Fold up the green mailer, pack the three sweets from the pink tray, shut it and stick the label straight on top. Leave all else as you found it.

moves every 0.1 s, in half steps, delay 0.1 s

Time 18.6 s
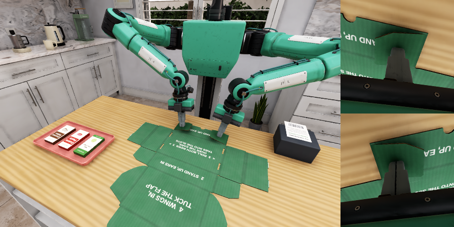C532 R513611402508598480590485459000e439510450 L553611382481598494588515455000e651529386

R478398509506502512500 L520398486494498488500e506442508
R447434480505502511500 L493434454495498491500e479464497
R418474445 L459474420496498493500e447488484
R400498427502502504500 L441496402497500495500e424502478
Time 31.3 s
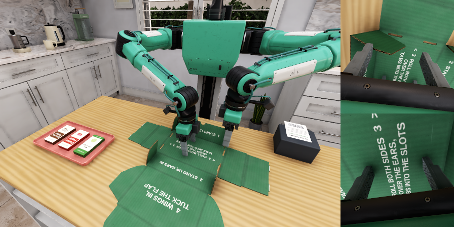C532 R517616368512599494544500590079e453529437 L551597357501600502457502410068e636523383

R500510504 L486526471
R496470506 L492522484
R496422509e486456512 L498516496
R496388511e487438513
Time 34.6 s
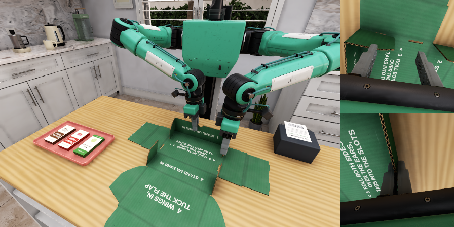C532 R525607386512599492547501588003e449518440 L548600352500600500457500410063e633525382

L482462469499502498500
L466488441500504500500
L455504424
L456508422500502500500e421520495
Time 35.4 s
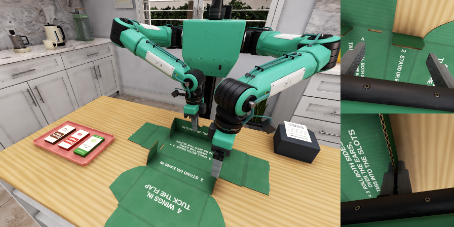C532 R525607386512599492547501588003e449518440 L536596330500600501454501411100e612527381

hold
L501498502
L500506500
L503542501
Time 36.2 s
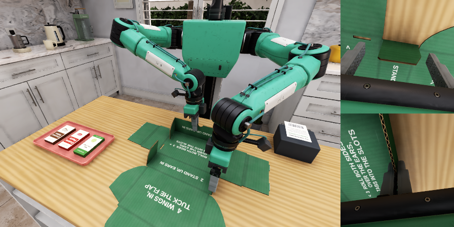C532 R525607386512599493547501588003e449518440 L536608328500600500454500411100e609534381

L513488525
Re501510497 L515474530e527478500
L518460536
L523456546
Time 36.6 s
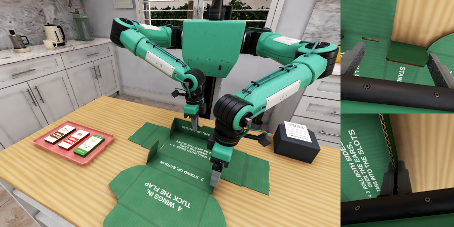C532 R525607386512599493547501588003e449518440 L539604333500600499454499411101e617529381

L528462555502500499489
L533478560
L533494560505500497483
L530508554e530498503
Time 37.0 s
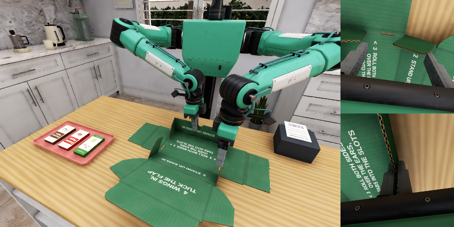C532 R525607386512599493546501589003e449518440 L543596341499600498454497411092e626525381

L524520548507498496493e521500503
L520532539
L515540530509500495489
L511542517
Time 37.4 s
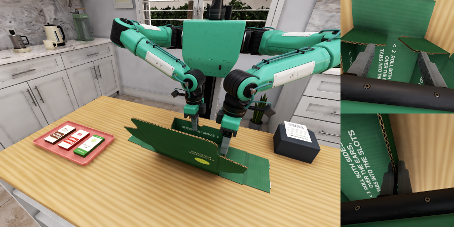C532 R525607386512599493546501589003e449518440 L548597351499600498455498411070e633523382

L505534506
L502530499
R499510498
hold
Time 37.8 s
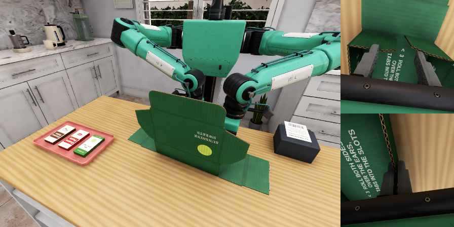C532 R525607386512599493547501588003e449518440 L549600353500600500454500411059e633525382

hold
hold
hold
hold
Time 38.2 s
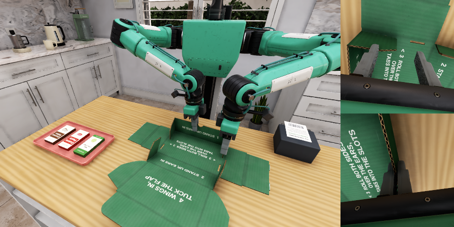C532 R525607386513599493547500588003e449518440 L549601353501600503454503411059e633525382

L501488502
L501462497498500501540
L488450472496500502540
L475458446495498503500e462484497
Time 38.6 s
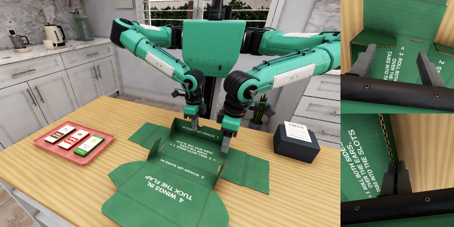C532 R525607386512599493547501588003e449518440 L548595350501600502454502411088e632523382

L467478430e444492495
L465490426
L465500426
L466502432
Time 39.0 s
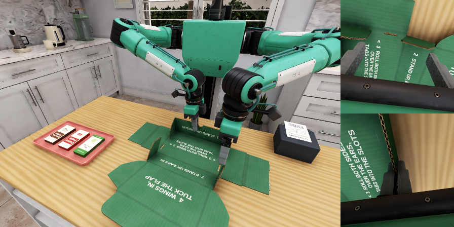C532 R526607386512599493547501588003e449518440 L542592337500600501455501411099e624522381

L479502459
L493500486
hold
hold
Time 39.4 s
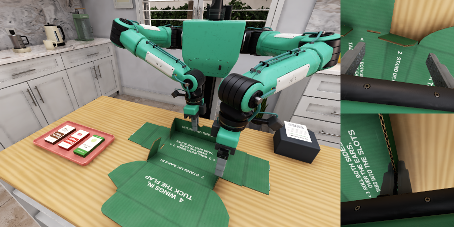C532 R525607386512599493547501588003e449518440 L539592329500600501455501411099e614525381

hold
hold
L500500500
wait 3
L502538504
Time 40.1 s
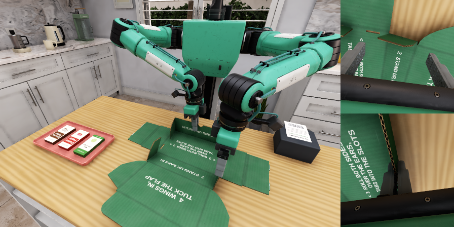C532 R526607386512599493547501588003e449518440 L539593329500600501455501411099e614525381

L505572506e497532499
L507562510e503524501
L506524512e506514499
L507502519e511504499
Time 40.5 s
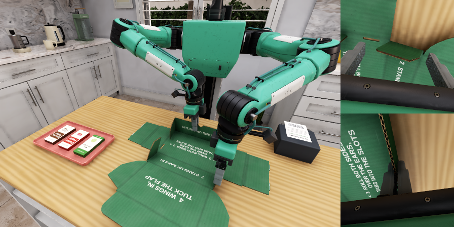C532 R525607386512599493547500588003e449518440 L540603331500600501455501411099e615529381

L513494525
L513488529
L513476529
L513476534
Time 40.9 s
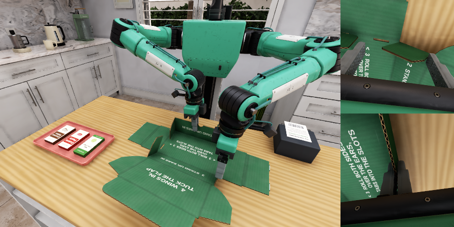C532 R526607386512599493547501588003e449518440 L542601336500600500455500411100e621527381

L518478540500500500490
L520484544
L520492544502500499488
L515500539e521494503
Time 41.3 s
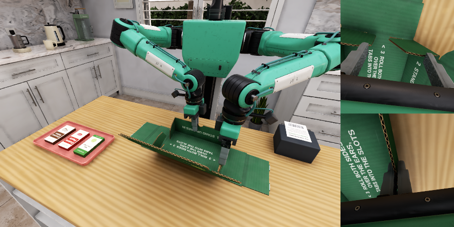C532 R526607386512599493547501588003e449518440 L545597343500600499455499411081e627525381

L513504534e514496502
L509504522e507500501
hold
hold
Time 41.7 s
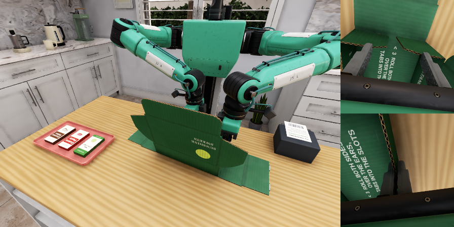C532 R526607386512599493547501588003e449518440 L547598349500600500455500411079e632524382

hold
L501506511502500499494
L505512518502500499491
L506520521
L505522518504500498500
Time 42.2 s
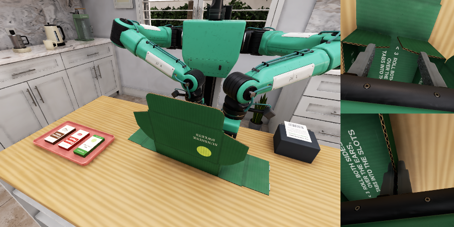C532 R526607386512599493547501588003e449518440 L548599351500600500455500411070e632524382

L503522510
L500522504504500498492
L501522502
L500520500
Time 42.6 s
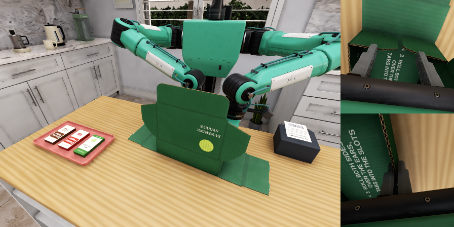C532 R525607386512599493547500588003e449518440 L549600353501600501455501411062e633525382

hold
hold
R500500500500500500500
hold
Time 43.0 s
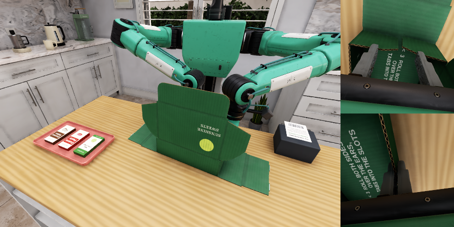C532 R525607386512599494547500588003e449519440 L549600353501600502455502411061e633525382

hold
hold
R500500500498500501527
hold
hold
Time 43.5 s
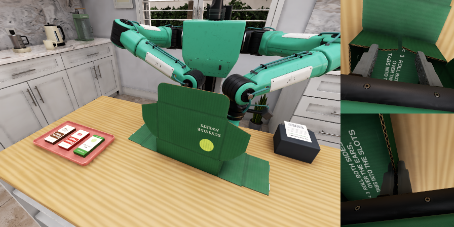C532 R525607386513599494547500588021e449519440 L549601353501600502455502411060e633525382

L501518502
R498484501
R499446503
R486418507498506501500e486450521
